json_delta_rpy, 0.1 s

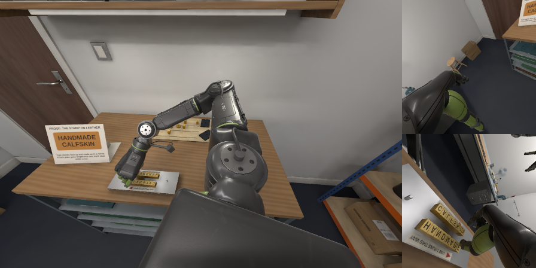R 409 -241 60, 45 12 -89, -21 98 3, 23, tips 15 19 124, 15 71 126, 6 43 67, -10 41 60, -22 40 54. L 351 352 344, 0 0 -100, -100 0 0, 96, tips 15 12 123, 21 -106 124, 4 -106 125, -13 -107 122, -28 -104 102. Base. Head -70 42. Camera 50 -78 555, 25 -70 -67, -94 -34 0

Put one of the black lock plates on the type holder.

{"right": {"position": {"x": -9.8, "y": -19.6, "z": 2.8}, "rotation": {"roll": -0.2, "pitch": 1.3, "yaw": -5.9}, "grip": 0.21, "middle": {"middle_x": 0.0, "middle_y": -0.6, "middle_z": 1.0}}, "left": {"position": {"x": -0.5, "y": -0.2, "z": 0.2}}}
